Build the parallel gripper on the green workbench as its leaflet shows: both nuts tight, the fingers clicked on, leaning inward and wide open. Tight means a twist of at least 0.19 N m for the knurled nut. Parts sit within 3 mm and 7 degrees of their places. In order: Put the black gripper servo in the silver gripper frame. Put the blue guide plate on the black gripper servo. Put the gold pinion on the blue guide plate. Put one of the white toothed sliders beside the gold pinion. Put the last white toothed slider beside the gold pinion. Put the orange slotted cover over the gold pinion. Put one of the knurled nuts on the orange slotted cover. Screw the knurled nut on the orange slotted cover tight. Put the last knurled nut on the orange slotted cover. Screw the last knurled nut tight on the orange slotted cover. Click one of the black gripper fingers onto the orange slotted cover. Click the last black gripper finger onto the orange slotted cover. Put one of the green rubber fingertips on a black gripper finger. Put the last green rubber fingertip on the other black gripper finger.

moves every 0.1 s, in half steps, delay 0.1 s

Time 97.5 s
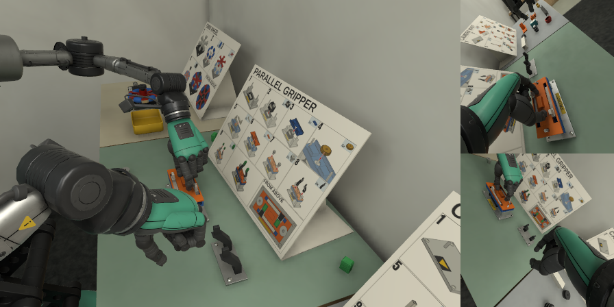C533 R477591328500600500566500575007t515531624i515563625m507544574r490540566l479539560e413558244 L473611396500600499454501589027t515482624i515425625m506457571r490460562l478460556e398563471

Lt500492499i500505499m500500502r500500502l500500503
Lt501484498i501513498m500500497r500500498l500500499
Lt501479495i502519496l501500497
L500500500t501483496i502516497m500500497r500500497l501499497
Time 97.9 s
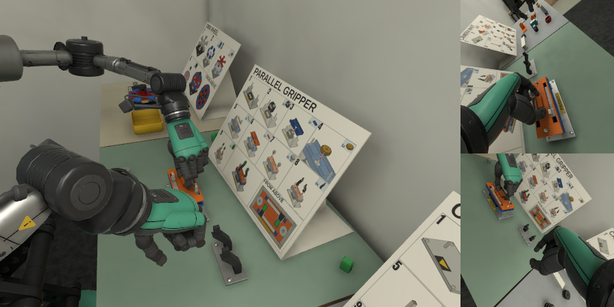C533 R477591328500600500566500575007t515531624i515563625m507544574r490540566l479539560e413558244 L473611397500600500454500589014t516473623i516433624m507457572r490459564l478461558e398563471

L500494500t499508502i499493502m500500502r500500502l500500502
L499476503t499510502i499491502m500501503r500500502l500501502
L498462514500498500500t499510501i499490501m500500502r500500502l500501503
L498466555500494500500t500504500i500497500m500500502r500500502
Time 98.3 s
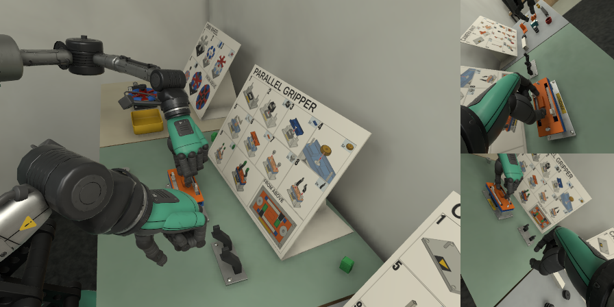C533 R478591328500600500566500575007t515531624i515563625m507544574r490540566l479539560e413558244 L473608397500600500454500589022t515479625i515427626m507457573r490460564l479461558e398563471

L496482597500488500500t500499500i500501500
L496496620500484500500t501498500e441492542
L497506626500482500500i500502500e439492539
L497512626500480500500e442494533
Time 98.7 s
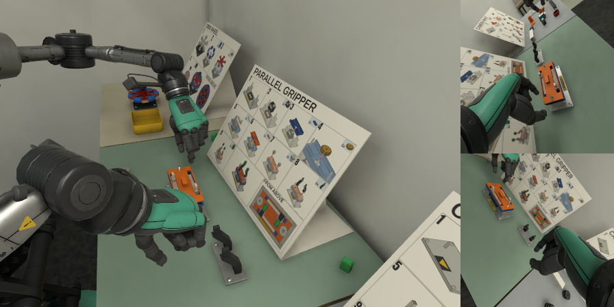C533 R477591328500600500566500575007t515531624i515563625m507544574r490540566l479539560e413558244 L472605418501600500445501584024t515480625i515426626m507457574r490460566l479461559e389561478

L495518622500480500500
L495520622500480500500
L495522622503480501500
L494524621503482501500
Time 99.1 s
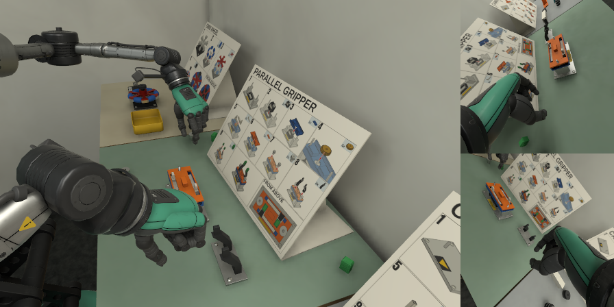C533 R477591328500600500566500575007t515531624i515563625m507544574r490540566l479539560e413558244 L471609445501600499433501574023t515480625i515427626m507457574r490460566l479461560e376561485

L494526614500484500500
L494526597500488500500
L496524573502492499500e490498503
L496522546
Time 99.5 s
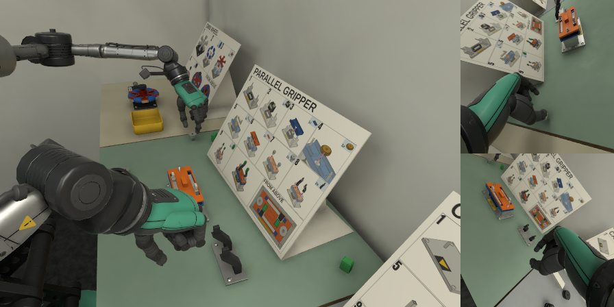C533 R477591328500600500566500575007t515531624i515563625m507544574r490540566l479539560e413558244 L470614468501600499426501567023t515480625i515427626m507457574r490460566l479461560e370562486

L499518525
L499514507
hold
hold
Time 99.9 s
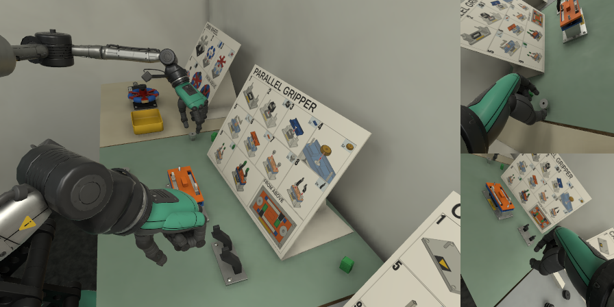C533 R477591328500600500566500575007t515531624i515563625m507544574r490540566l479539560e413558244 L469618473501600500425501566023t515480625i515427626m507457574r490460566l479461560e370562486

L500498500500498500500
hold
hold
L501510502
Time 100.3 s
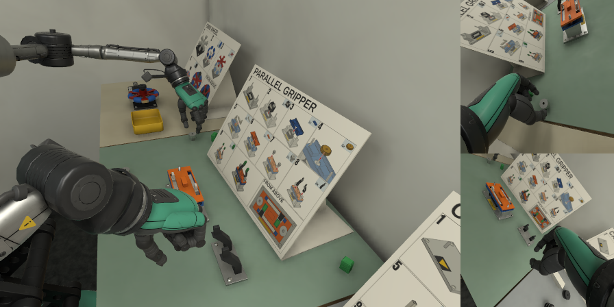C533 R477591328500600500566500575007t515531624i515563625m507544574r490540566l479539560e413558244 L469618473501600500424501565023t515480625i515427626m507457574r490460566l479461560e370562486

L501522502
L501524502498500501500
L498518501
L498510501
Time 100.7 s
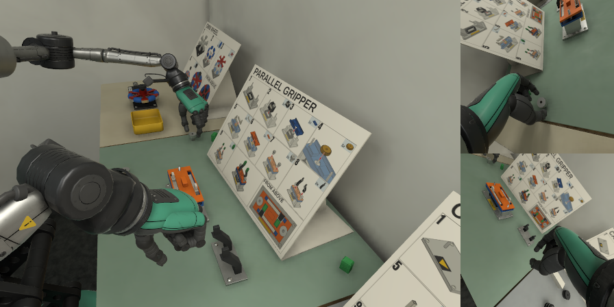C533 R478591328500600500566500575007t515531624i515563625m507544574r490540566l479539560e413558244 L470622473501600499424501565023t515480625i515427626m507457574r490460566l479461560e371564486

hold
L500500500
hold
Lt500497500i500504500
Lt500495500i500506500
Lt500495500i500506500
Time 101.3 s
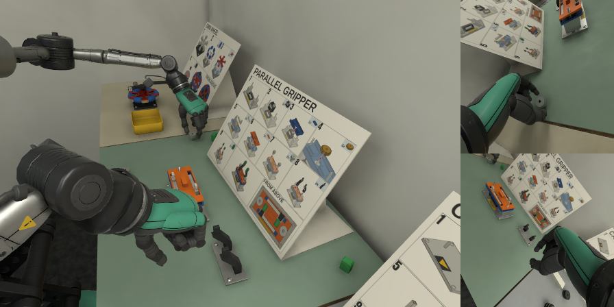C533 R478591328500600500566500575007t515531624i515563625m507544574r490540566l479539560e413558244 L470623474501600499424501565022t515480625i515428626m507457574r490460566l479461560e371564486

Lt500495500i500506500
Lt500495500i500506500
Lt500495500i501506500
Lt500495500
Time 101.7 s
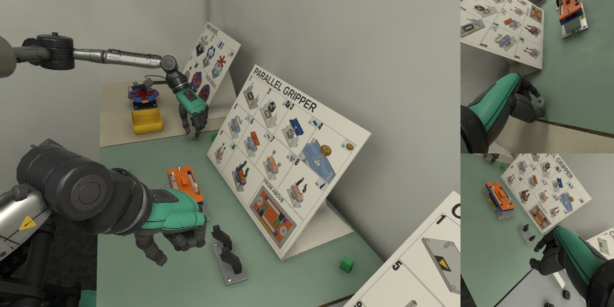C533 R477591328500600500566500575007t515531624i515563625m507544574r490540566l479539560e413558244 L470623474501600499424501565012t515473625i515435626m507457574r490460566l479461560e371564486

Lt500496498i501506498
Lt500491497i501510496m500500498r500500497l500499498
Lt501487496i502514495m500500497l501500497
L500496500t501486496m500500497r500500497l501499497
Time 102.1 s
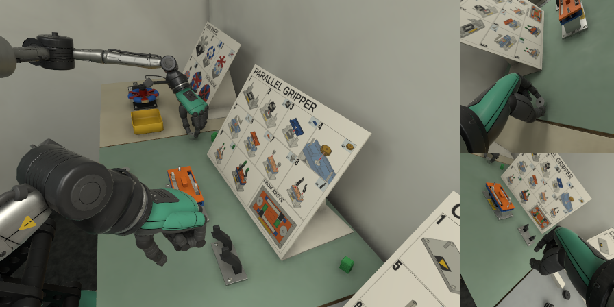C533 R477591328500600500566500575007t515531624i515563625m507544574r490540566l479539560e413558244 L470623474501600499424501565010t515472624i516438625m507457573r490460565l479461558e371564486

L499482498m500500497r500500497l501499497
L500466491i501512497m500500497r500500497
L499450467500496500500t501487497m500500497r500500497l500500498
L499442438500492500500m500500497r500500497l500500498
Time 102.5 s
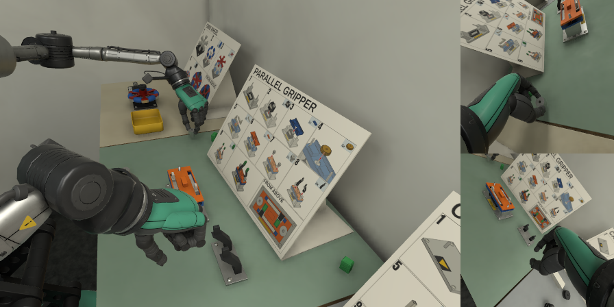C533 R478591328500600500566500575007t515531624i515563625m507544574r490540566l479539560e413558244 L470618472501600499424501565009t515471624i515437626m507457569r490460561l479460555e370563486

L498446414500490500500
L496454402500488500500i502513496m500500497r500499497l500499498
L497462394500486500500e507482501
L497468390498484501500m500500497l500499498e519480497
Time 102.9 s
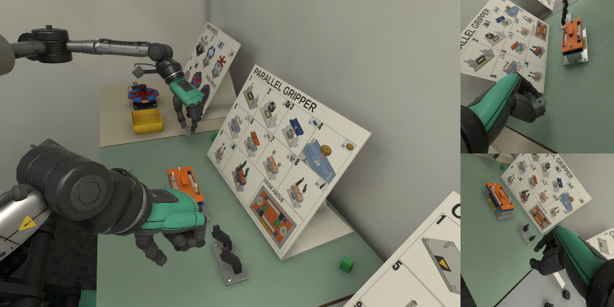C533 R477591328500600500566500575007t515531624i515563625m507544574r490540566l479539560e413558244 L469607453501600500419501558010t515471624i515437626m507457566r490459558l479459552e369560487

L497472388498484501500e528490493
L497476390500486500500m500499498r500499499e535496490
L497482394500488500500e542498486
L496488402498488501500e547498482
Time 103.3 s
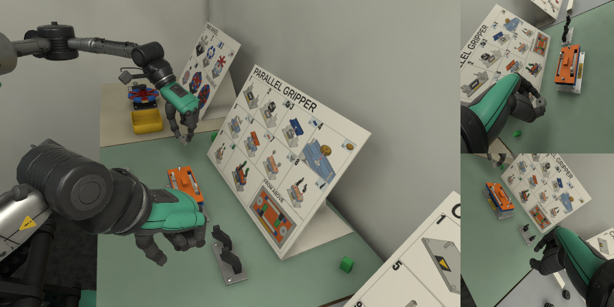C533 R477591328500600500566500575007t515531624i515563625m507544574r490540566l479539560e413558244 L468602429501600500413501549010t515471624i515437626m507456563r490458556l478459551e374557486

L497496417498492501500
L499500434499494498500
L499508456
L498512479
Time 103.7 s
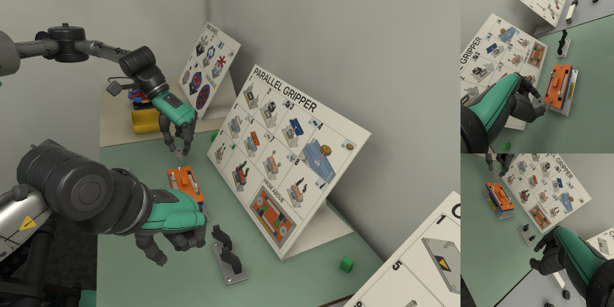C533 R478591328500600500566500575007t515531624i515563625m507544574r490540566l479539560e413558244 L468601413501600499410501544010t515471624i515437626m507456563r490458556l478459551e383557482

L498510492
hold
hold
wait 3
L498504501498500496500
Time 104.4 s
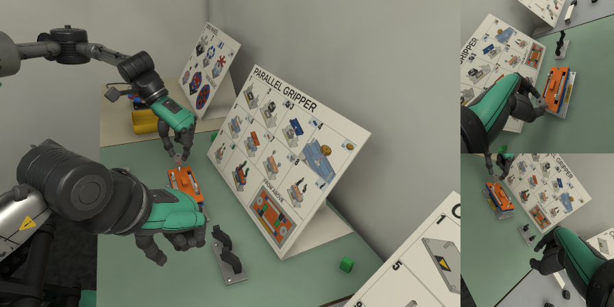C533 R477591328500600500566500575007t515531624i515563625m507544574r490540566l479539560e413558244 L468603410501600499410501544010t515471624i515437626m507456563r490458556l478459551e385558481

L498510501
L498512501499502498500
L500510500
L500510500
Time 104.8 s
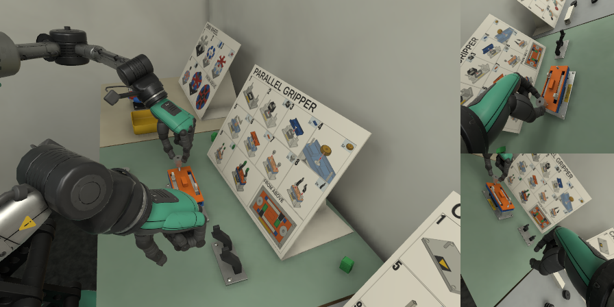C533 R477591328500600500566500575007t515531624i515563625m507544574r490540566l479539560e413558244 L468605410503600498410503544010t515471624i515437626m507456563r490458556l478459551e384559481

L500510500
L500510500
L500508500
hold
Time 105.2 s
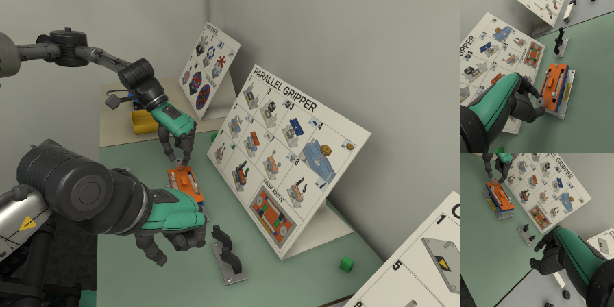C533 R478591328500600500566500575007t515531624i515563625m507544574r490540566l479539560e413558244 L468607410503600498411503545010t515471624i515437626m507456563r490458556l478459551e384560481

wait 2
Lt501493498i501508497
Lt500499500i500501500
Lt500501500i500499500
Lt500501500i500499500
Lt500502500i500498500
Lt500503500i500498500
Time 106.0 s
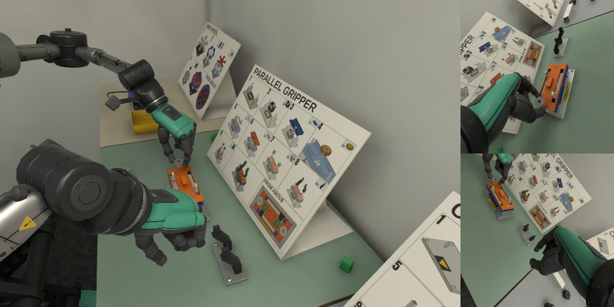C533 R477591328500600500566500575007t515531624i515563625m507544574r490540566l479539560e413558244 L468607410503600498411503545013t515473624i515435626m507456563r490458556l478459551e384560481

Lt500503500i500497500
Lt500501500i500497500m500501503r500501502l500501501
Lm500501506r500501504l500501503
Lt500499500m499500507l501503504
L500500500m499500506r500501506l501501505
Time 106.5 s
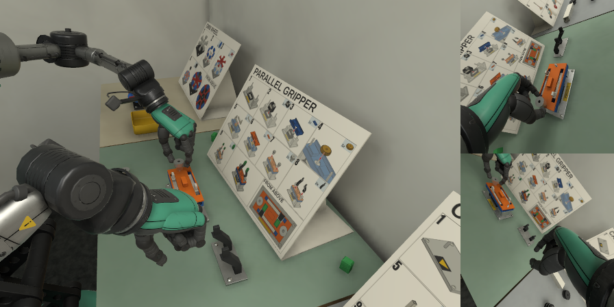C533 R477591328500600500566500575007t515531624i515563625m507544574r490540566l479539560e413558244 L468607410503600498411503545016t515475624i515431626m507457567r490459559l478460553e384560481

L503502501502498504500m500500502
L505502506m500500502r500500504l500500502
L510500515501500502500m500500502r500500502l500500502
L503500525r500500502
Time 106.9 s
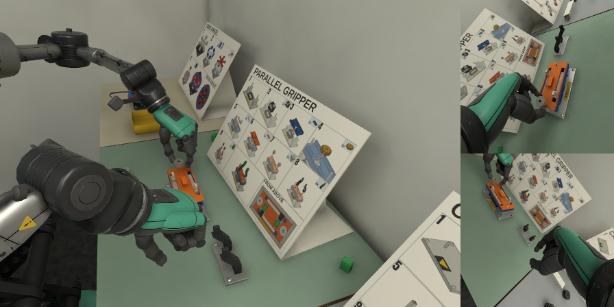C533 R478591328500600500566500575007t515531624i515563625m507544574r490540566l479539560e413558244 L469608411501600499410501544016t515475624i515431626m506457571r491460564l479461557e385560481

L485500528m500500502l500500502
L475500517m500500502
L483498497i500501499
L493498481
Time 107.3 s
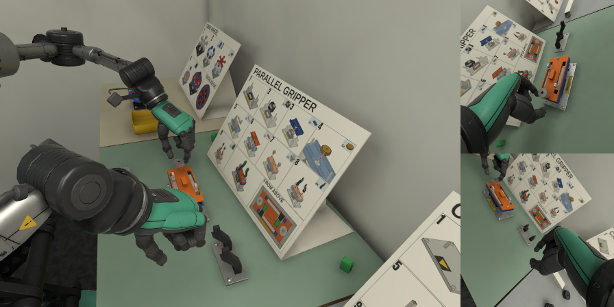C533 R477591328500600500566500575007t515531624i515563625m507544574r490540566l479539560e413558244 L466608416501600499410502544016t515475624i515430626m506457574r491460566l479461559e380560483

L497500475
L494500474i501504500
L487500478
L482500482i502507499e502494499
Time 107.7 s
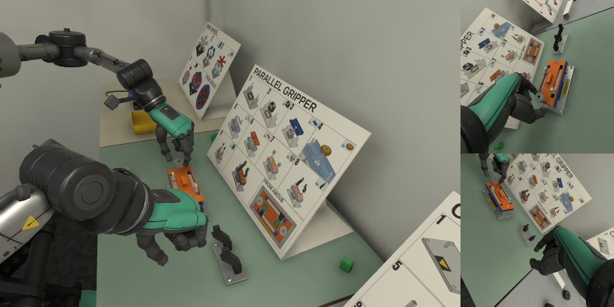C533 R478591328499600500566500575007t515531624i515563625m507544574r490540566l479539560e413558244 L466608412501600499410501544018t515475624i514427626m506457574r491460566l479461559e382560482

L480500485i502509499
L489500486i502511498
L508500480i501511498
L526500476i500508498
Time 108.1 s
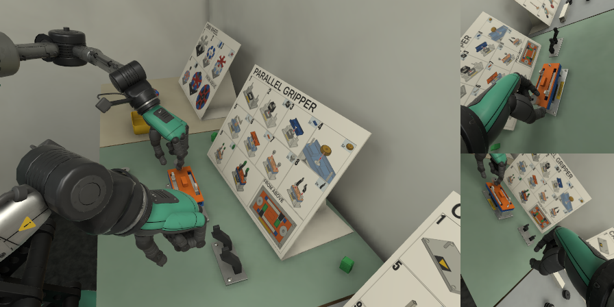C533 R477591328500600500566500575007t515531624i515563625m507544574r490540566l479539560e413558243 L463608408501600499410501544015t515475624i516433625m506457574r491460566l479461559e382560482

L537500475i499499500
L534500488i499496501
L519498506i499495501
L506498522
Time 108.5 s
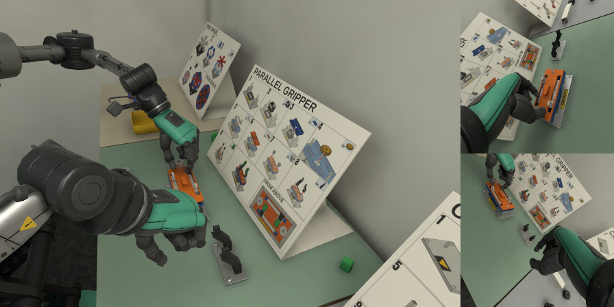C533 R478591328500600500566500575007t515531624i515563625m507544574r490540566l479539560e413558244 L470608405500600499410501544015t516476624i515434625m506457574r491460566l479461559e389561478

L502498526
L506500526t494499500
L513500522t491499499
L518500523t489496499
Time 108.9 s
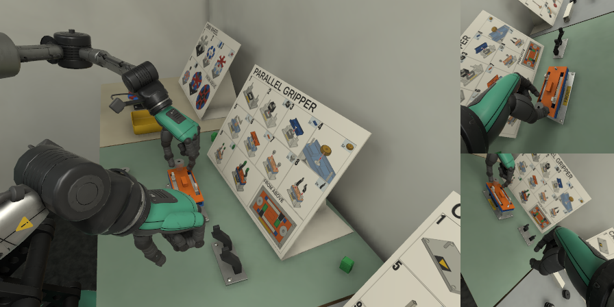C533 R477591328500600500566500575007t515531624i515563625m507544574r490540566l479539560e412558243 L470608408501600499410501544020t522479625i515432625m506457574r491460566l479461559e388561479

L520500519t488492498
L515500517t491488498
L494500519t497489498
L471500523t502497500
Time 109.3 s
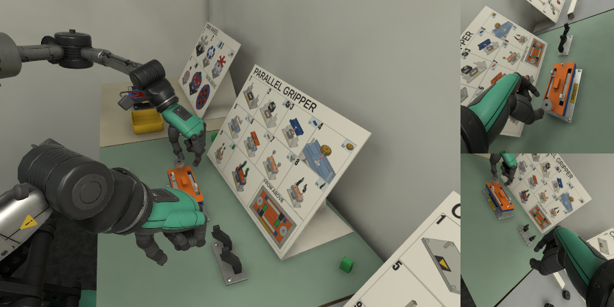C533 R478591328500600500566500575007t515531624i515563625m507544574r490540566l479539560e413558244 L473608412501600499410501544014t510474624i515432625m506457574r491460566l479461559e387561479

L460498522t505501501
L464498513t505503501
L479500494
L494500478e510494497
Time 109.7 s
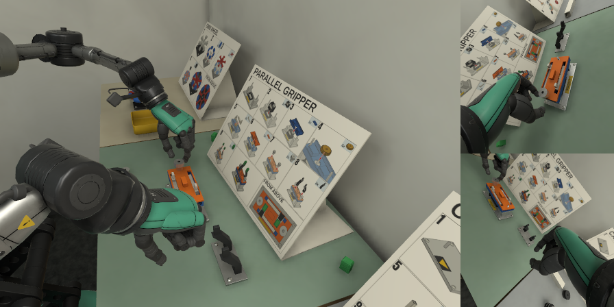C533 R477591328500600500566500575007t515531624i515563625m507544574r490540566l479539560e413558244 L466608416502600499410502544015t514474624i515431625m506457574r491460566l479461559e380560483

L498500474
L494500474
L487500478i501505500
L482500482
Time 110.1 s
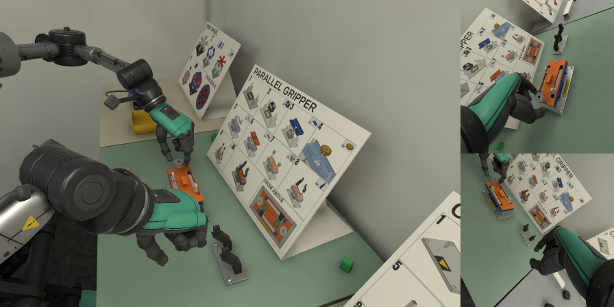C533 R478591328499600500566500575007t515531624i515563625m507544574r490540566l479539560e413558244 L466608412501600499410501544017t515474624i514427626m506457574r491460566l479461559e382560482

L480500485i502508499
L489500486i502510498
L508500480i502511498
L526500476i501508498
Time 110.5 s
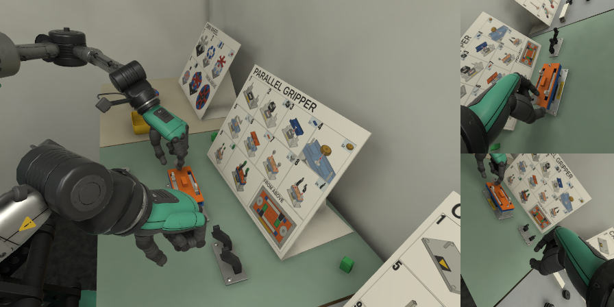C533 R477591328500600500566500575007t515531624i515563625m507544574r490540566l479539560e413558244 L463608408501600499410501544015t515474624i516432625m506457574r491460566l479461559e382560482

L537500475i499500500
L534500488i499496501
L519500506
L506498522
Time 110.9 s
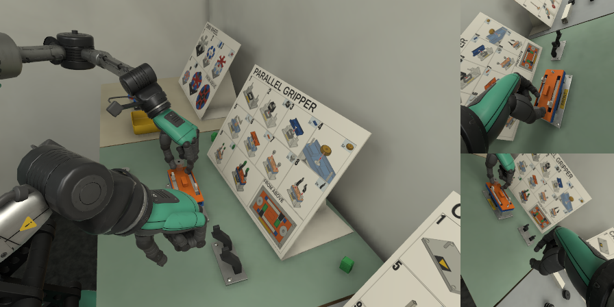C533 R478591328500600500566500575007t515531624i515563625m507544574r490540566l479539560e413558244 L470608405500600499410501544015t516475624i515434625m506457574r491460566l479461559e389561478

L502498526
L506500526t494500500
L512500525t492499500
L518500523t489497499
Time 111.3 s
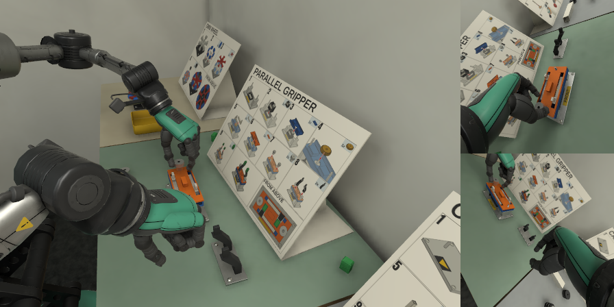C533 R477591328500600500566500575007t515531624i515563625m507544574r490540566l479539560e413558243 L470608408501600499410501544020t522479625i515432625m506457574r491460566l479461559e388561479

L522500518t489492498
L514500515t491488498
L492500520t497489498
L471500523t502496500
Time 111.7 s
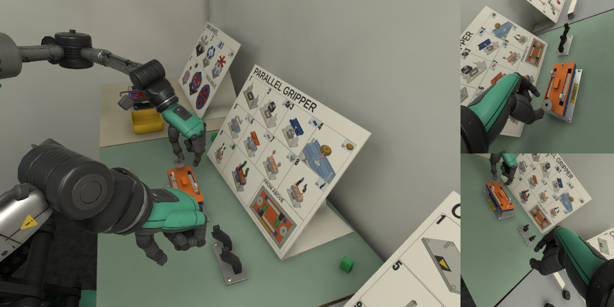C533 R478591328500600500566500575007t515531624i515563625m507544574r490540566l479539560e413558244 L473608412501600499410501544014t510474624i515432625m506457574r491460566l479461559e387561479

L460498524t505501501e460488522
L464498513t505503501
L481500494
L494502478
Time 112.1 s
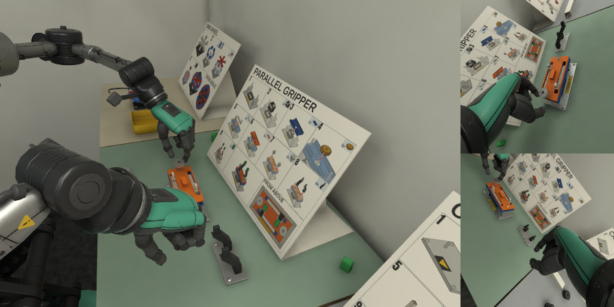C533 R477591328500600500566500575007t515531624i515563625m507544574r490540566l479539560e413558244 L466608416502600499410502544015t514473624i515431625m506457574r491460566l479461559e380559483

L498500472i500501500
L493500472
L487500478i501504499
L480500483i501506499
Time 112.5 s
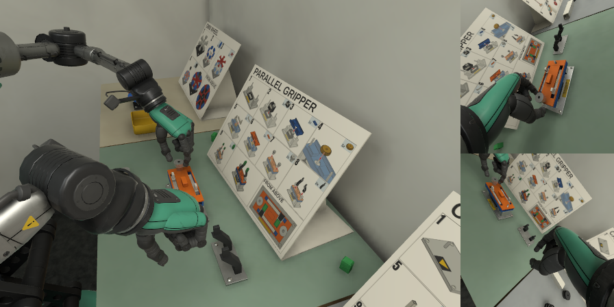C533 R478591328499600500566500575007t515531624i515563625m507544574r490540566l479539560e413558244 L466608412501600499410501544017t515474624i514427626m506457574r491460566l479461559e382560482

L480500487i502508499
L489500487i502510499
L508500480i501511498
L525500474i501509498
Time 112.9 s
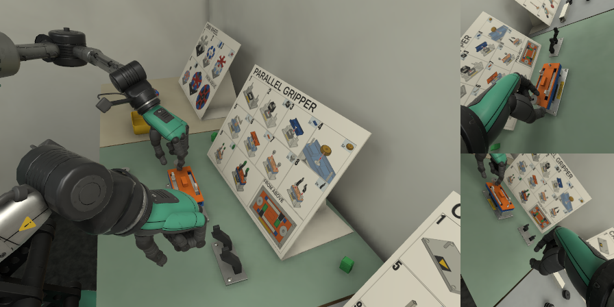C533 R477591328500600500566500575007t515531624i515563625m507544574r490540566l479539560e413558243 L463608408501600499410501544015t515474624i516432625m506457574r491460566l479461559e382560482

L537498475i499500500
L536498487i499496501
L520500508
L506500522
